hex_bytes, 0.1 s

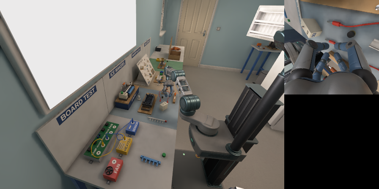R 283 762 1093, -3 77 -64, 74 45 50, 28, tips 0 -24 158, 24 0 157, 0 24 157, -24 0 158. Base. Camera 824, 1 57 82, 100 -2 0

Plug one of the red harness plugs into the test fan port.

7DB7CE87B800800800D26800800800800800800800800800800800800800800800
